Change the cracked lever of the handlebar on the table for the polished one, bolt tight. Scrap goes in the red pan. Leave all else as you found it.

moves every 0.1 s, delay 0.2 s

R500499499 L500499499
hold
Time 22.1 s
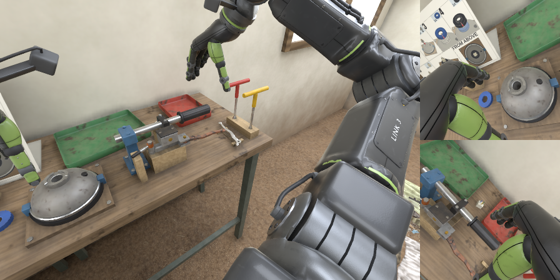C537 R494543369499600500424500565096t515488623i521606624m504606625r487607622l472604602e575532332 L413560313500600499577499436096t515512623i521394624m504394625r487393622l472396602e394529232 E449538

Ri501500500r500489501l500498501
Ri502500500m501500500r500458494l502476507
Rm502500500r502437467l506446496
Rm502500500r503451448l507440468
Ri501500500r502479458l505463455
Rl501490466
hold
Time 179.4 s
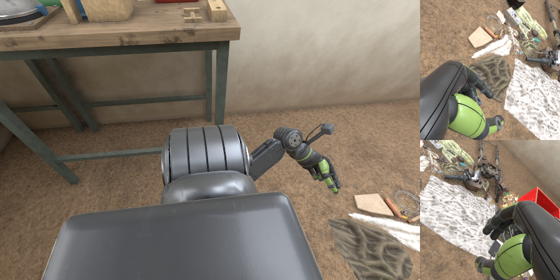C548 R597569181500600500599500511034t515522624i523572625m506571626r490540566l478539560e539531110 L586645328548541422447443437016t515475625i515431625m507457575r490460566l478461560e487630304 E583549

L407548561504465528500e475497485
L409537554507469527500e482497488
L409527546507471526500e485497490
L408519539507472525500e486497491
L410511531507475524500e487497492
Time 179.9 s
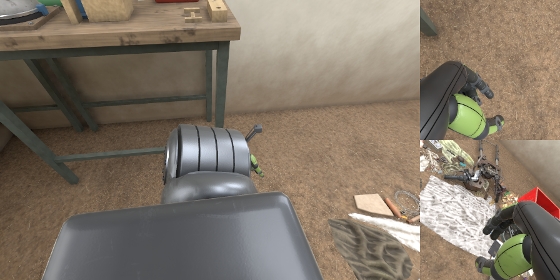C548 R597569181500600500599500511034t515522624i523572625m506571626r490540566l478539560e540531110 L536674361561569461526436428016t515475625i515431625m507457575r490460566l478461560e473628295 E583549

L413506523507477522500e488497492
L419501516506479520500e490497492
L427496510506481518500e491497493
L436493506505484517500e492497494
L445492503504486515500e494498496
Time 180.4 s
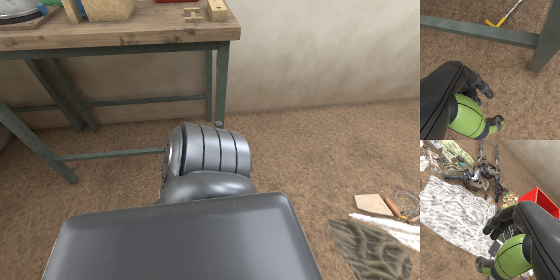C548 R597569181500600500599500511034t515522624i523572625m506571626r490540566l478539560e540531110 L483679376535594496579468448016t515475625i515431625m507457575r490460566l478461560e466626291 E583549

L454492502504488512500e495498496
L463492500503491510500e496499497
L472493499502493508500
L482495499502496505500
L491497500501498502500
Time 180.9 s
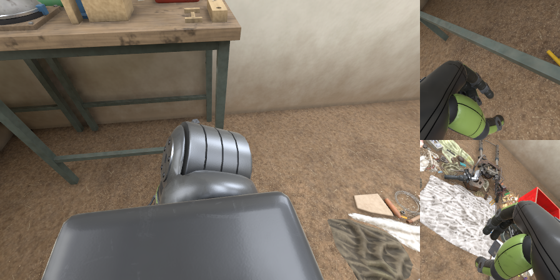C548 R597569181500600500599500511034t515522624i523572625m506571626r490540566l478539560e540531110 L458675377515599507593489464016t515475625i515431625m507457575r490460566l478461560e463625289 E583549

L498499500500499501500
hold
R501500500
hold
hold
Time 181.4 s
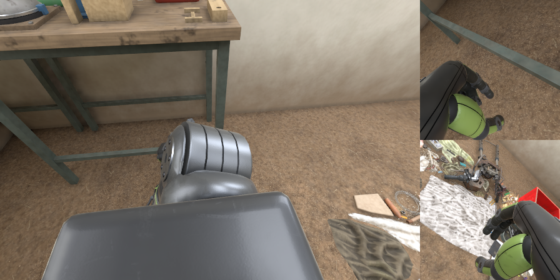C548 R597568181500600500599500511034t515522624i523572625m506571626r490540566l478539560e540531110 L456674377512599509594491466016t515475625i515431625m507457575r490460566l478461560e463625289 E583549

hold
L502500501
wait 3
Lt500501500i500499500
Lt500507501i501491501m499499507
Lt500519502i503479502m498493527
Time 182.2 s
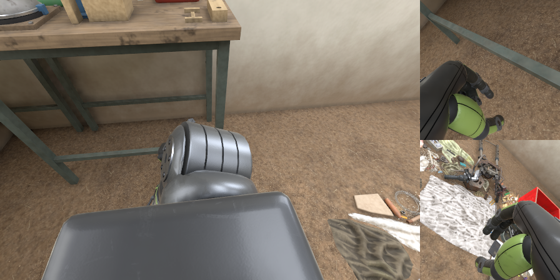C548 R597569181500600500599500511034t515522624i523572625m506571626r490540566l478539560e540531110 L456675378512599509594491466017t515476625i515430626m507457575r490460566l478461560e463625289 E583549

Lt500529500i506471500m497469545
Lt500528497i506477498m500448540
Lt500518497i506485497m500454521
Li503493498m503470503
Lt500503499m502484499
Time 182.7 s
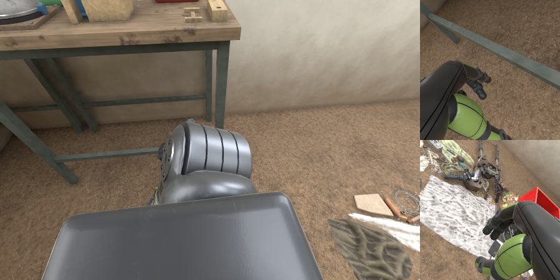C548 R597569181500600500599500511034t515522624i523572625m506571626r490540566l478539560e540531110 L456675378512599509594491466091t515509624i522397625m505410626r490460566l478461560e463625289 E583549

hold
Lm500496500 B500502500
B500508500
B500518500
B500528501
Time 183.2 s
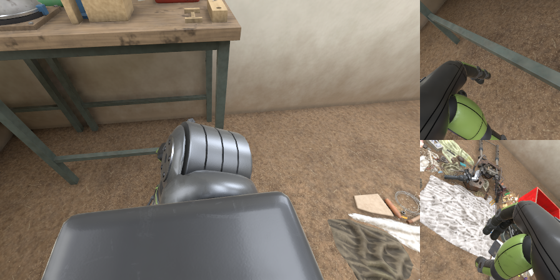C548 R597569181500600500599500511034t515522624i523572625m506571626r490540566l478539560e540531110 L456674378512599509594491466096t515512623i524394624m506394625r490460566l478461560e463625289 E583549

B500539501
B500548501
B499554501
B499560502
B500564502
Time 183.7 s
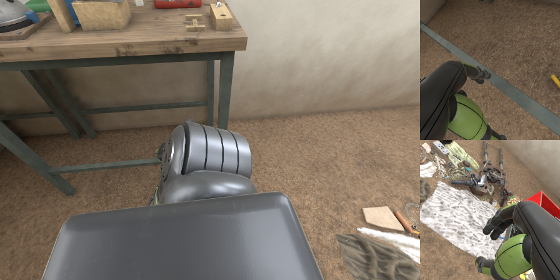C548 R597569181500600500599500511034t515522624i523572625m506571626r490540566l478539560e540531110 L456675378512599509594491466096t515512623i524394624m506394625r490460566l478461560e463625289 E583549

B500567502
B500569502
B499568502
B499565501
B500559501
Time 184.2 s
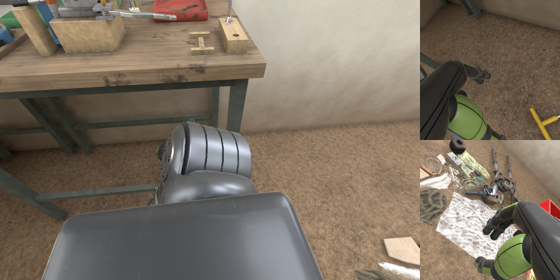C548 R597568181500600500599500511034t515522624i523572625m506571626r490540566l478539560e540531106 L456675377512599508594491466096t515512623i524394624m506394625r490460566l478461560e463625285 E583549

B500553501
B500546502
B500538501
B500528501
B499518500
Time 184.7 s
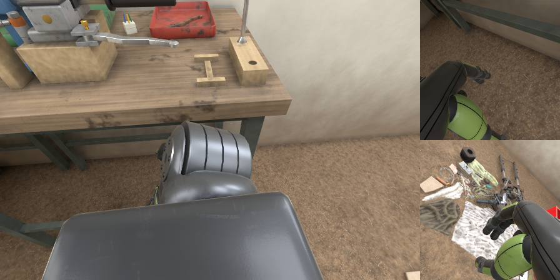C548 R597568181500600500599500511034t515522624i523572625m506571626r490540566l478539560e540531109 L456675377512599508594491466096t515512623i524394624m506394625r490460566l478461560e463625288 E583549

hold
hold
L501498499
hold
hold
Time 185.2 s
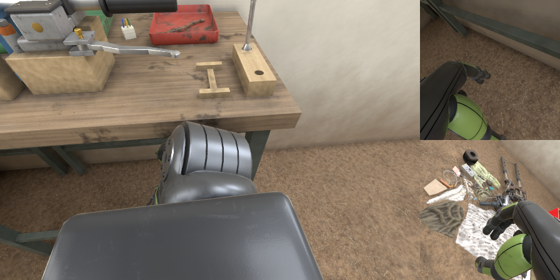C548 R597569181500600500599500511034t515522624i523572625m506571626r490540566l478539560e540531110 L456674378512599509594491466096t515512623i524394624m506394625r490460566l478461560e463625289 E583549

hold
hold
L504505497t500490501i500505501m500506500
L509512493t500483501i500512501m500512500
L514520490500501500500t500485501i500513501m500512500e498499492
L516524488t500487500i500511500m500512500e490495494
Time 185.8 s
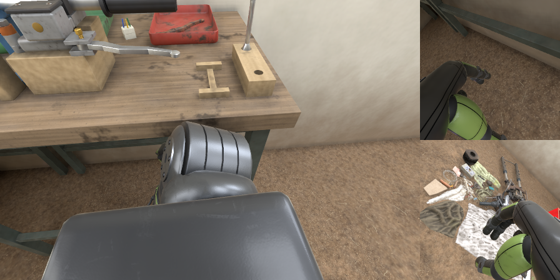C548 R597569181500600500599500511034t515522624i523572625m506571626r490540566l478539560e540531110 L458676377512599508594491466093t515506624i524398625m506398625r490460566l478461560e464626287 E583549

L517526487t500486500i500511500m500512500e487494496
L518526486500501500500t500486500i500510500m500512500e488495498
L517526486t500488500i500510500m500512500e489495501
L515527486t500498500i500511500m500512500e496498500
L515527488t500498500i500505500m500505500e503501500
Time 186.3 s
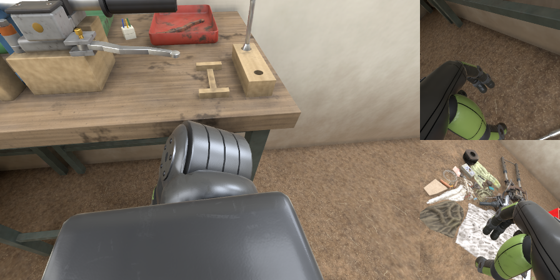C548 R597569181500600500599500511034t515522624i523572625m506571626r490540566l478539560e540531110 L466690369512599508593492465050t515483624i523418626m506418625r490460566l478461560e459623286 E583549

L515528488t500498500i500506500m500505500e502501503
L513529488e504502503
L511529489t500494499i500506499m500505499r500500499l500500499
L511528490t500500499i500501500m500501500r500500499
L509524491t500501500r500501500
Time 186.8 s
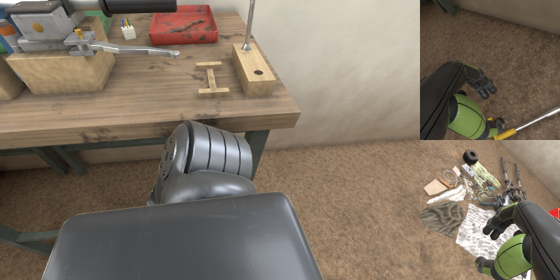C548 R597569181500600500599500511034t515522624i523572625m506571626r490540566l478539560e540531110 L473705363512599508593492465035t515478624i524428626m506428625r490460566l478461560e461625287 E583549

L506518493r500500501l501500500
L504512495
L503506498
hold
hold
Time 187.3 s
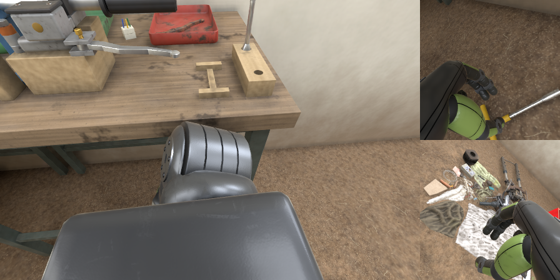C548 R597569181500600500599500511034t515522624i523572625m506571626r490540566l478539560e540531110 L477716359512599508593491465034t515478624i524429626m506429625r490460566l479461559e466627287 E583549

L500499500
hold
hold
L499500500
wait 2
L500499500
hold
L500503499
L499509497499500502500
